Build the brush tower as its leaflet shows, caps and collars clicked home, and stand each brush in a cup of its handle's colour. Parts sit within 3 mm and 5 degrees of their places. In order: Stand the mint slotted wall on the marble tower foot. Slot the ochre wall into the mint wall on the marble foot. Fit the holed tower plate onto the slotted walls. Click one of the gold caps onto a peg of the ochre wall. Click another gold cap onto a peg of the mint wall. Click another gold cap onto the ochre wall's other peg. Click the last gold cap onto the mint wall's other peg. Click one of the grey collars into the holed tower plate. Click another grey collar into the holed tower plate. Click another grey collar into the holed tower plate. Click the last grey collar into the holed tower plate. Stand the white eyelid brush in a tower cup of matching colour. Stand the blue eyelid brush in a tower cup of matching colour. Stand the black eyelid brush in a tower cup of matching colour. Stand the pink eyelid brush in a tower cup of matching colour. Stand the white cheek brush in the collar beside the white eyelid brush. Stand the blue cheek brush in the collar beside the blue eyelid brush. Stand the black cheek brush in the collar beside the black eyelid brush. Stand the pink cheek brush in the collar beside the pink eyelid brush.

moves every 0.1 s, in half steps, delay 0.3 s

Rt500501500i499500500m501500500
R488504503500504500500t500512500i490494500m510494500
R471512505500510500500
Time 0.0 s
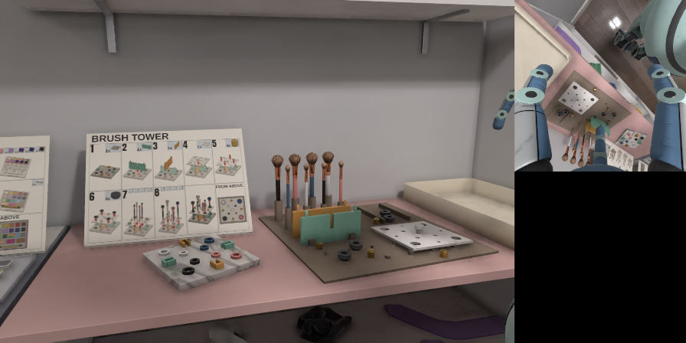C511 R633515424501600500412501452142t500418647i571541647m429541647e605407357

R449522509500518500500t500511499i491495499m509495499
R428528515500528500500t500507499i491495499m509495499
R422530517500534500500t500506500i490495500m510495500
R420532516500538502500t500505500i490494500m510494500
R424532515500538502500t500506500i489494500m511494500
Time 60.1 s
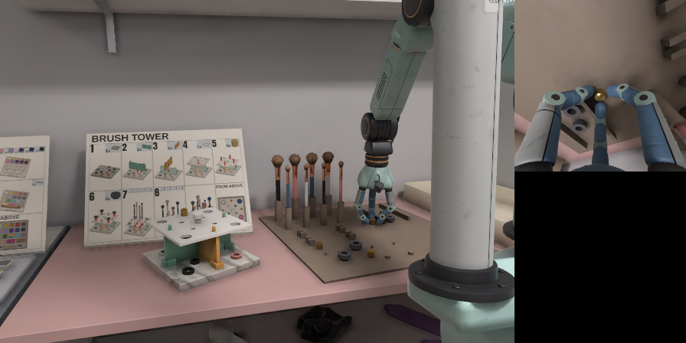C511 R580584506500600505424497565022t500482647i516510647m483510646e587458446

Rt500501500i498499500m504497500
Rt500504498i495497497m504497498
Rt500508496i490494494m509494495
Rt500512493i486492491m513493491
Rt500511494m513493492
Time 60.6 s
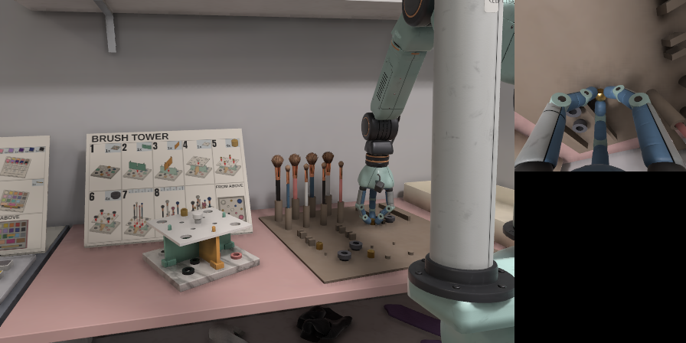C511 R580584506500600505424496565013t500486647i513507647m487508647e587458445

hold
hold
hold
R498482498
R493464493500498498500
R474458477500494498500
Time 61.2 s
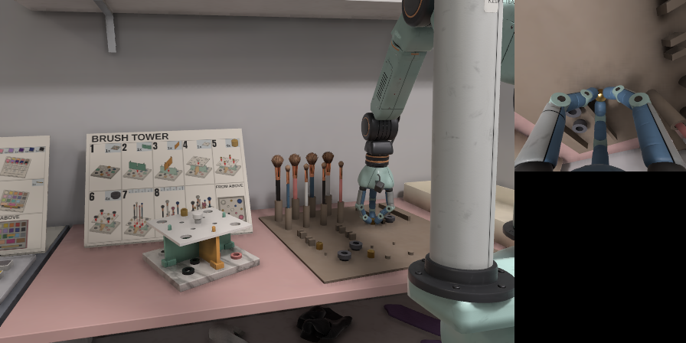C511 R580584506500600505424497565011t500488646i512507646m488507646e587458445

R454458459500490500500
R437460448498486500500
R427466441498482500500
R422472436498480500500
R422476436498480500500
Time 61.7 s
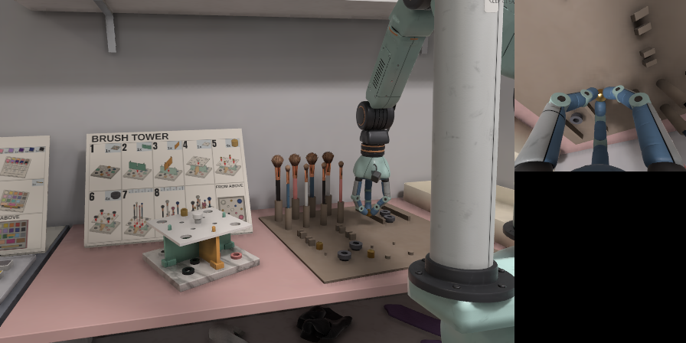C511 R575576501500600506422497562011t500488646i512507646m488507646e584449440

R420478434498480500500
R420482436498478500500
R417482440498478500500
R415482442498476502500
R415482444498476502500
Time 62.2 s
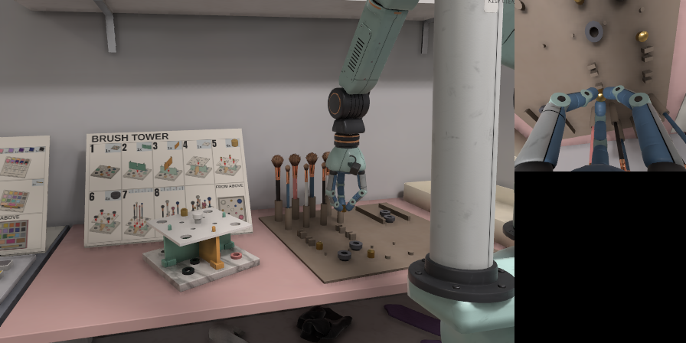C511 R553568484500600505412498547011t500488646i512507646m488507646e573439429

R413482445498476500500
R410482449498476500500
R408482453498476502500
R406480457498476502500
R408482459498476500500
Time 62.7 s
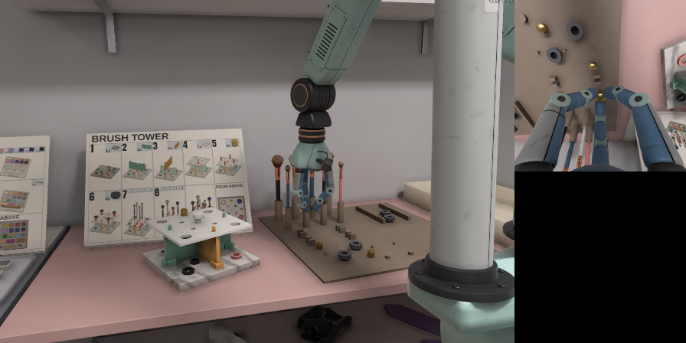C511 R530563468499600504403498525011t500488646i512507646m488507646e562435420

R405482463500476500500
R403482467500476502500
R402482470498476502500
R402484472498478502500
R400484472500480502500
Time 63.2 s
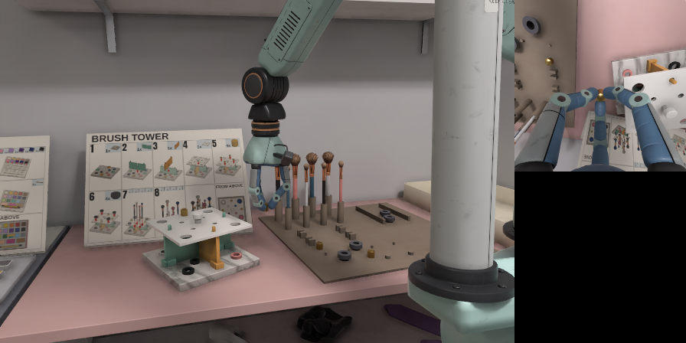C511 R504558456499600503400499502011t500488646i512507646m488507646e551436412

R400486472500480502500
R404490475500482502500
R408494475500484502500
R422502478500488502500
R437510484500492500500
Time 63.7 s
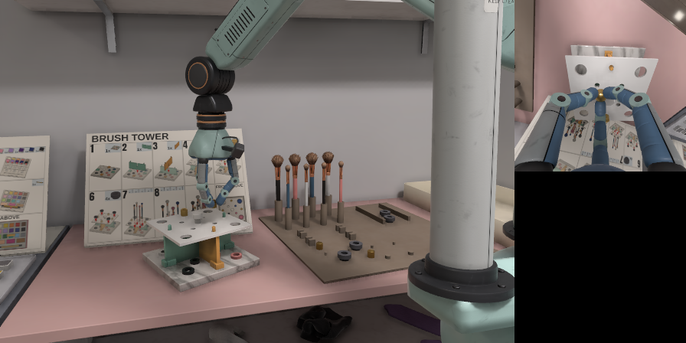C511 R476553448498600502402498482011t500488646i512507646m488507646e538443408

R465518491500494500500
R486520497500498502500
R496514498
hold
R500500500
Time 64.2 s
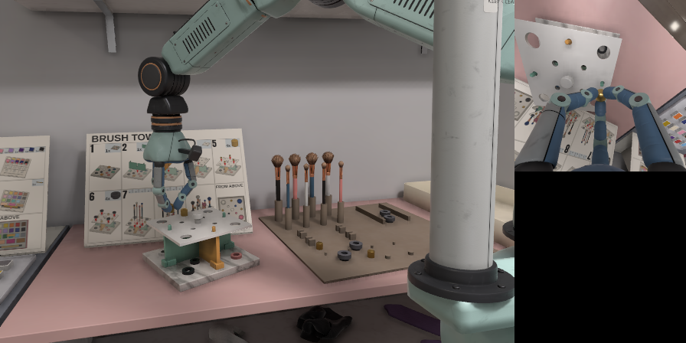C511 R457555443498600502404499471011t500488646i512507646m488507646e527455406

hold
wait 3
R500502500
R500506500
R500510500
R500512498
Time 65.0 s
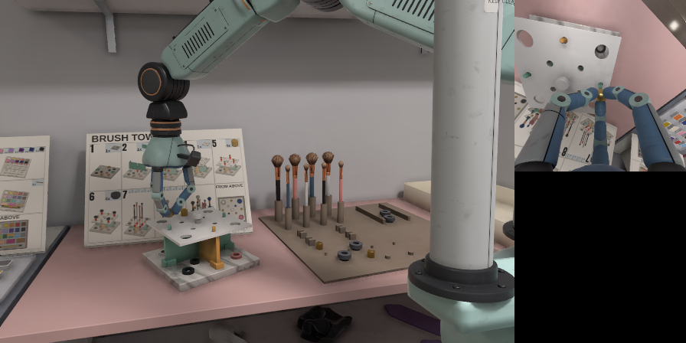C511 R457556443497600501404498471011t500488646i512507646m488507646e527455406

R502512498
R502512500
R500512500
R498512500
R500510500
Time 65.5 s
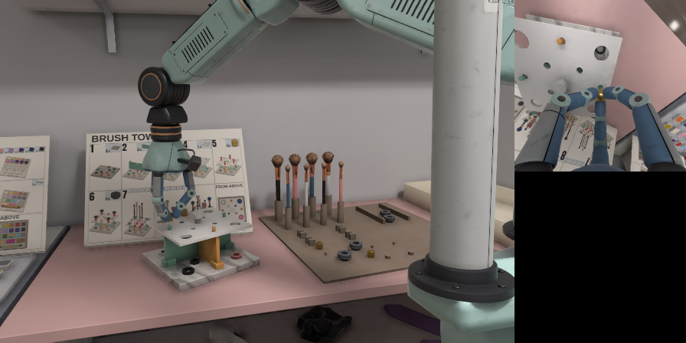C511 R457559443497600501404498471011t500488646i512507646m488507646e526456406

R500510500
R500512500
R500512500
R500510500
R500512500
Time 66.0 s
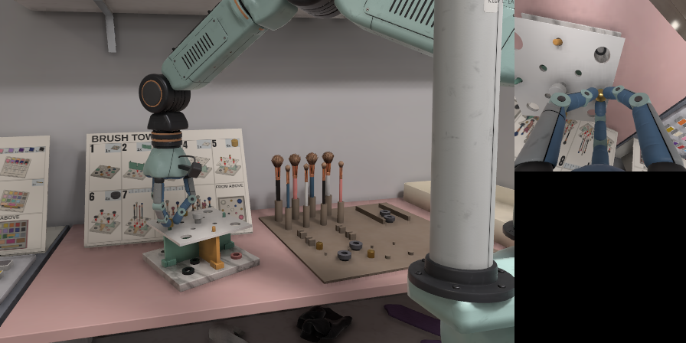C511 R457562443497600501404498471011t500488646i512507646m488507646e526458406

R500512500
hold
hold
R500504500t500506497i492496496m508496496
R500500500t500501500i499499500m501499500
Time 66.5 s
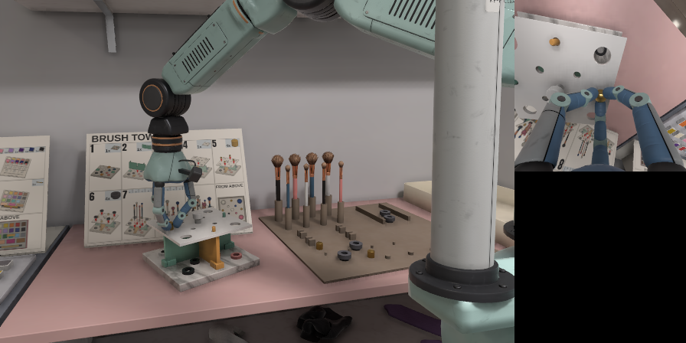C511 R457564443497600502404498471010t500488646i512506646m488507646e525459407

R500500500t500498500i501501500m499501500
R500500500t500496500i503502500m497502500
Rt500496499i503502499m497502499
Rt500497500
Rt500497500i502501500m499501500
R500496500t500496501i503502501m497501501
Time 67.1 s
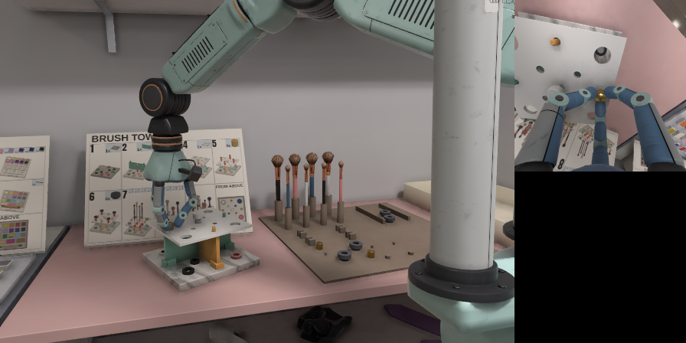C511 R457563443497600501404498471016t500485646i514508646m486509646e525459407

R500482500t500496500i503502501
R508466501500502500500t500497500
R532462503500508500500
R558470506498514500500
R585480510498518500500m499501500
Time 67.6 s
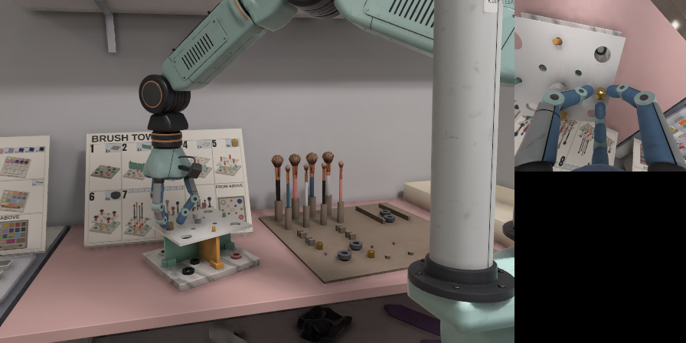C511 R457561443497600501404498472025t500479646i518510646m482510646e526458406

R601490514498522500500
R609496515496528500500
R609502513496530498500
R611506513498530498500
R607508512498530498500i501500500
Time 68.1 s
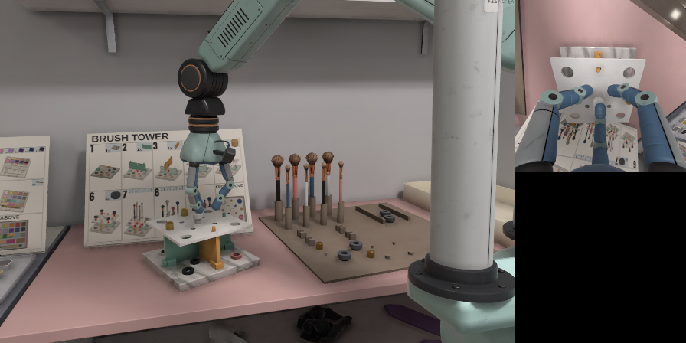C511 R478555445496600501401497488027t500478646i518511646m481511646e537443407

R607510512496532498500
R609510513496534498500
R609508513496532498500
R609508513496532498500
R607510512496532498500
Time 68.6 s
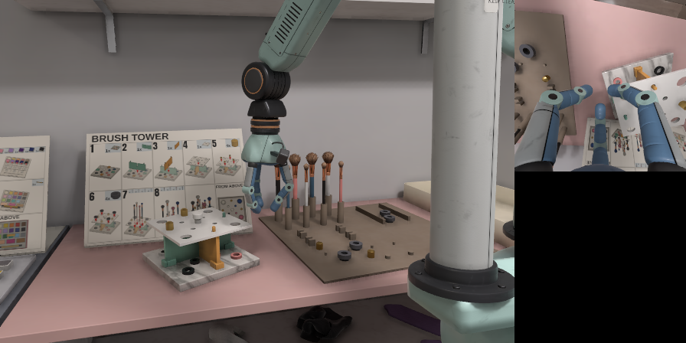C511 R508557448497600499402497518028t500478646i519511646m481511646e553432409

R607512514498532498500
R609514515498530498500
R607518512498528498500
R604528510498524498500
R594538509498522498500
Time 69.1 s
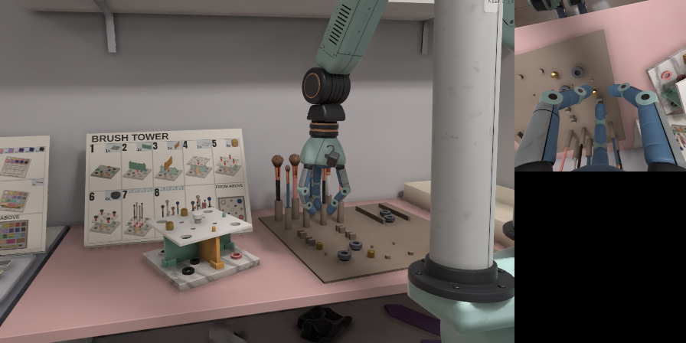C511 R538560452497600497412498547028t500478646i519511646m481511646e567427412

R574548507498518498500
R548552503498512498500
R522544500
R506530499
R500514500
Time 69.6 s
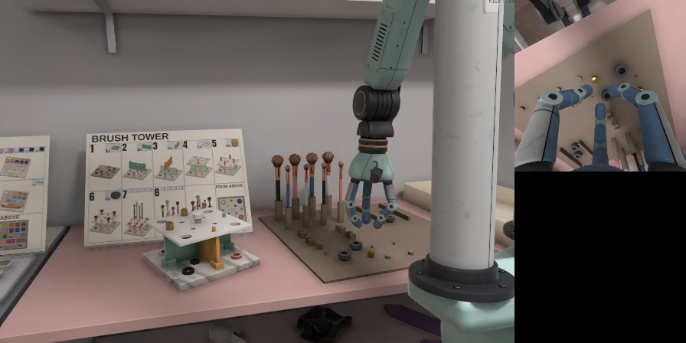C511 R563570454496600495424500565028t500478646i519511646m481511646e578429420

hold
hold
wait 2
R498514498
R498526496
R498532498
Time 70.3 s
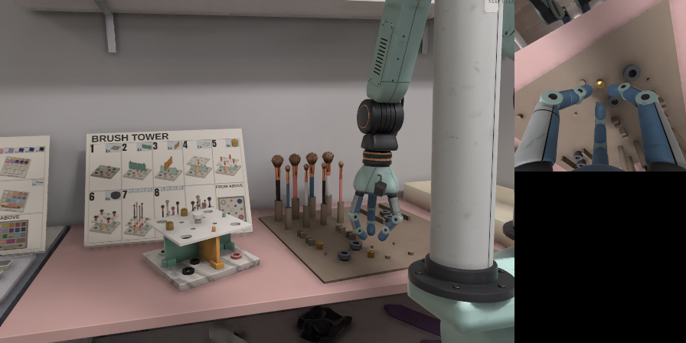C511 R564575454497600495424501565028t500478646i519511646m481511646e577433425

R498534498
R500528498
R500518498
R500510500
hold
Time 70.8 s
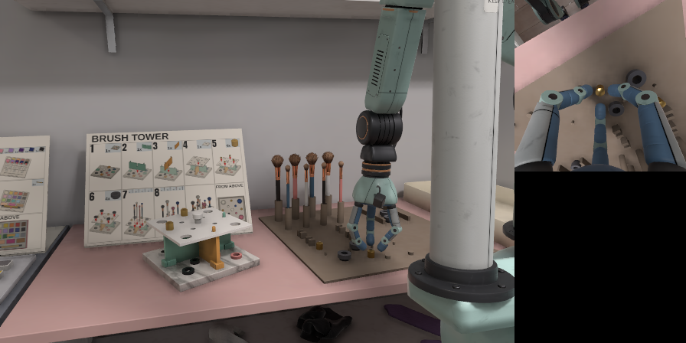C511 R564582453497600495424501565028t500478646i519511646m481511646e575438429

hold
Rt500504500i496498500m503498500
hold
Rt500504500i496498500m503498500
Rt500504500i496498500m504498500
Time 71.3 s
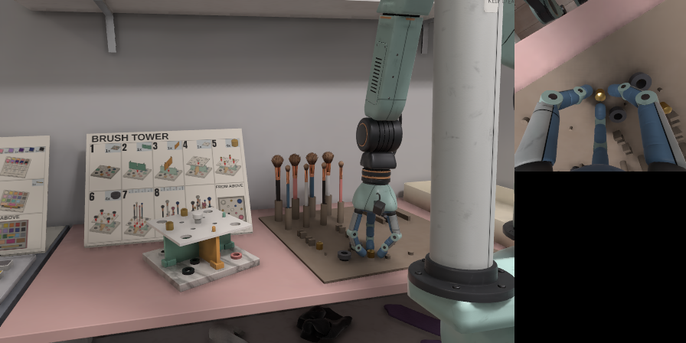C511 R564585453497600495424501565028t500478646i519511646m481511646e575440431

Rt500504500i496498500m504498500
Rt500504500i496498500m504498500
Rt500504500i496498500m504498500
Rt500499500i499499500m500499500
Rt500504498i494497497m505497497
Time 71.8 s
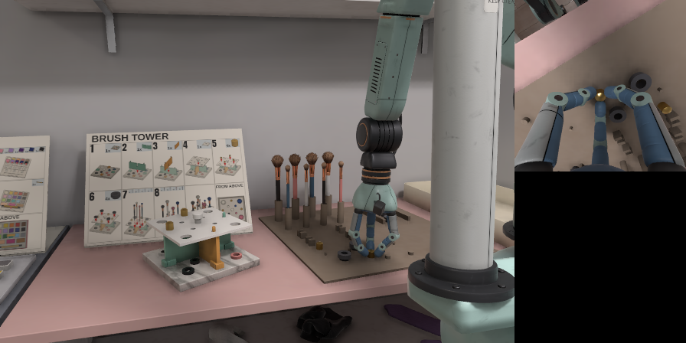C511 R564584453497600495424501565015t500485646i513508647m486508646e575440431

Rt500508496i489494493m510494494
Rt500511494i486492491m513493492
Rt500510495i487493492
Ri488493493
hold
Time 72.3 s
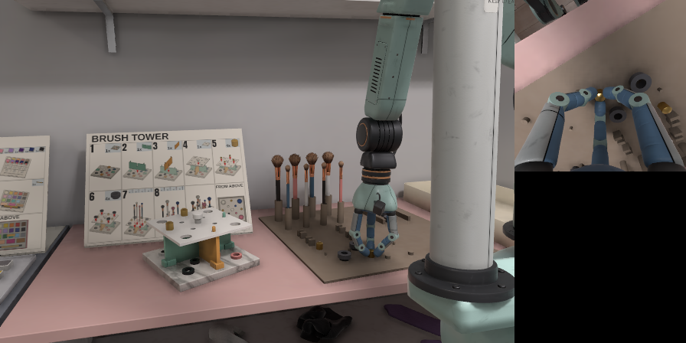C511 R564584453497600495424501565011t500487646i511506646m487507646e575440431

hold
R498482500
R490464501500498500500
R466452497500492500500
R441452490500488500500
R419454486500484498500
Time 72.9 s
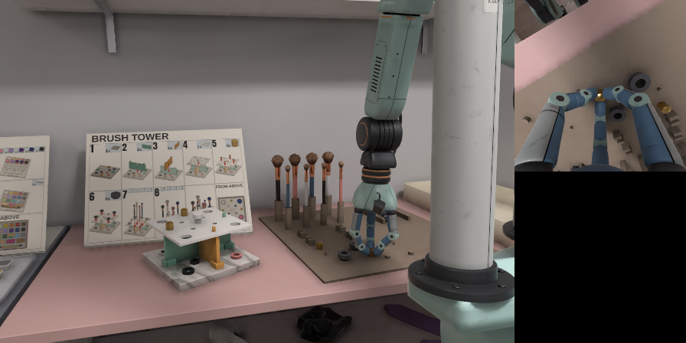C511 R564583453497600495424501565011t500487646i511506646m488507646e575439430

R405460485500480500500
R401466484500476500500
R399470484500476500500
R397472482500476502500
R397474482500474502500
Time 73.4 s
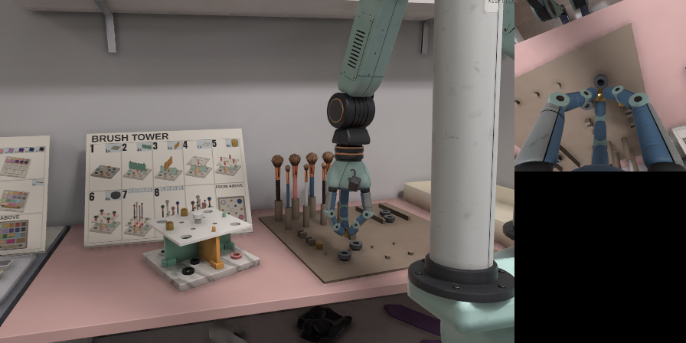C511 R547571450498600496417501555011t500487646i511506646m488507646e568431419

R397474482500474502500
R397476482500474502500
R397476482500474500500
R399476482500476500500
R401478484500478502500
